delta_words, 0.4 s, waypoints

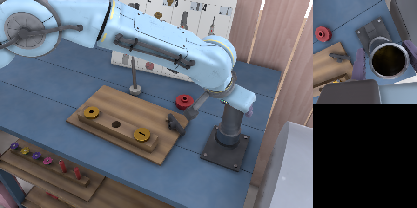R 169 504 537, 34 87 36, 73 -1 -68, 60. Camera 1483, -1 69 72, 100 1 0

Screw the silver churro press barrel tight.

R left 7 down 1 near 14 ccw 30
